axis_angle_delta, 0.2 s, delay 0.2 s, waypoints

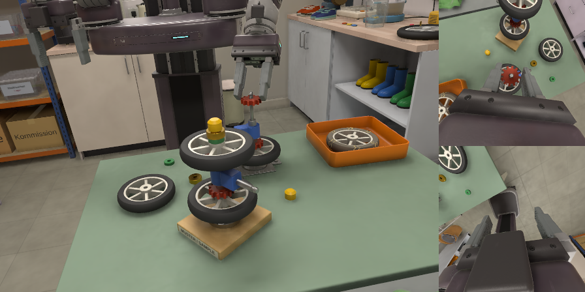R 348 -156 261, 0 0 -100, 0 -100 0, 94. L 394 266 177, 63 -14 -76, -23 -97 0, 43. Camera 1057 308 394, -88 -16 -45, -13 99 -9

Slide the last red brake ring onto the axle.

right position: 0.1 0.1 0.0
left position: 0.0 0.0 -0.5; rotation: -0.10 0.09 -0.99 0.8; gripper: 1.0
